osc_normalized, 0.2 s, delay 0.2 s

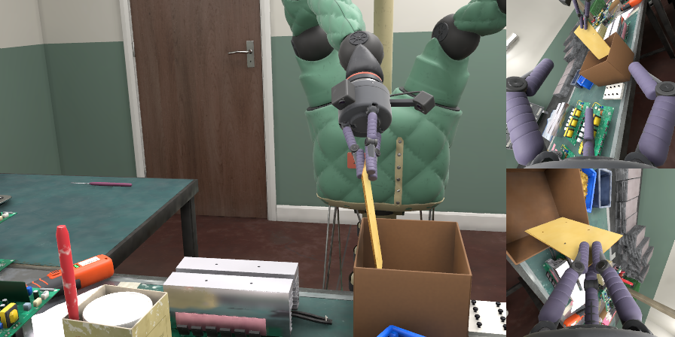R 772 2 1004, 77 9 -64, 56 38 73, 6. L 595 297 993, 52 -85 -7, -81 -47 -34, 102. Camera 1592 39 1236, -93 -24 -27, -24 97 -4

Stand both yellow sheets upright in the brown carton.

[-0.001, 0.002, -0.127, 0.000, 0.000, 0.000, 0.99, 0.000, 0.000, 0.000, 0.000, 0.000, 0.000, -1.00]
